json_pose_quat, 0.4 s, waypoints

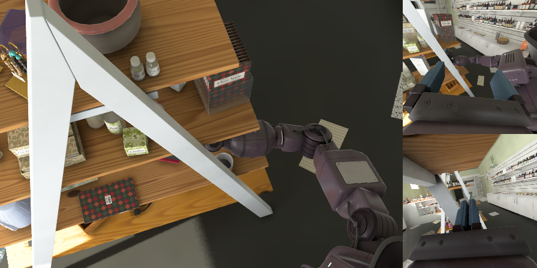R 833 -450 263, 46 -77 44, -85 -53 -3, 4. L 433 144 534, 20 -98 -7, -97 -19 -18, 94. Camera 513 198 1613, 18 -34 -92, -89 -46 0
{"right": {"position": [0.833, -0.450, 0.263], "rotation": [0.404, 0.454, -0.268, 0.747], "gripper": 0.004}, "left": {"position": [0.433, 0.144, 0.534], "rotation": [0.379, 0.523, -0.512, 0.566], "gripper": 0.094}}

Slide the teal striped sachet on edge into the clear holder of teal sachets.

{"right": {"position": [0.840, -0.467, 0.239], "rotation": [0.384, 0.488, -0.294, 0.727], "gripper": 0.000}, "left": {"position": [0.432, 0.145, 0.534]}}
